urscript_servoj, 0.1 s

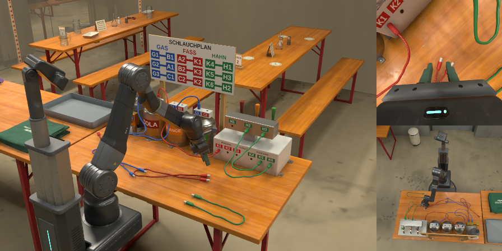R joints 15 36 95 -14 33 34, 548 -221 91, 25 -20 -95, -62 -79 0, 34. Torso joints 374. Base. Camera -946 -1061 1099, 76 48 -43, 53 -85 -1
servoj([0.2531, 0.6202, 1.6582, -0.2405, 0.5733, 0.5966])
rq_move(177)
set_torso([0.374])
set_base([0.000, 0.000, 0.0000])

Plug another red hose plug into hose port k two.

servoj([0.2500, 0.6245, 1.6630, -0.2492, 0.5669, 0.6161])
set_base([0.000, 0.000, 0.0001])
